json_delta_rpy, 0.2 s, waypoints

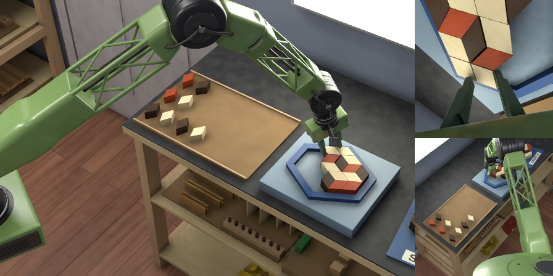R 1015 -187 67, 22 -2 -97, -97 9 -22, 39. Base. Camera 121 -1264 1485, 30 64 -70, 89 -46 -4

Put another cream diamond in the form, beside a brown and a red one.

{"arm": {"position": {"x": 1.1, "y": -1.8, "z": 0.0}}, "base": {"forward": -0.1, "left": 0.2, "turn_left": 0.0}}
